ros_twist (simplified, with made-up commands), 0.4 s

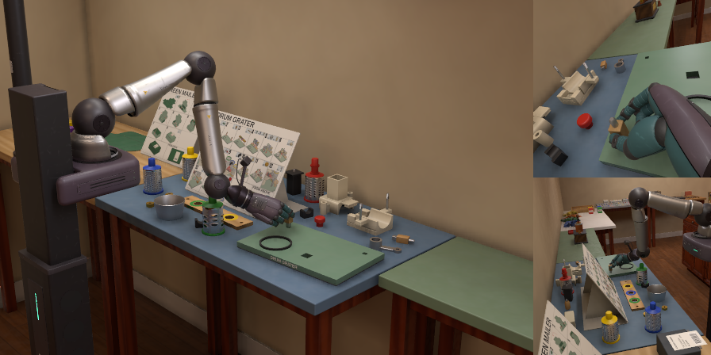R 518 -294 945, 81 2 -58, 3 -100 0, 7, tips 16 32 124, 17 61 126, 6 45 63, -10 43 56, -22 42 51. Base. Camera -938 -1719 1759, 66 68 -32, 72 -69 0

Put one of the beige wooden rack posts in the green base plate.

twist: {linear: {x: 0.000, y: -0.001, z: -0.025}, angular: {x: 0.00, y: 0.01, z: -0.01}}
gripper: {position: 0.000}
thumb: {thumb_x: 0.000, thumb_y: 0.000, thumb_z: 0.000}
index: {index_x: 0.000, index_y: 0.000, index_z: 0.000}
middle: {middle_x: 0.000, middle_y: 0.000, middle_z: 0.000}
ring: {ring_x: 0.000, ring_y: 0.000, ring_z: 0.000}
little: {little_x: 0.000, little_y: 0.000, little_z: 0.000}
cmd_vel: {linear: {x: 0.000, y: 0.000}, angular: {z: 0.000}}
